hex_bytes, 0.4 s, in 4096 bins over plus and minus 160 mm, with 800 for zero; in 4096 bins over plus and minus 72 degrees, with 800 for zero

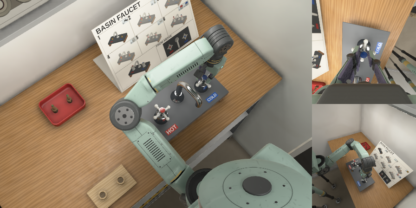R 235 1175 595, 1 100 0, 77 -1 -63, 21. Base. Camera 1328, 4 92 38, 100 -5 0

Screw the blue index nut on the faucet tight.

8008008007FB7FE7BFB31800800800
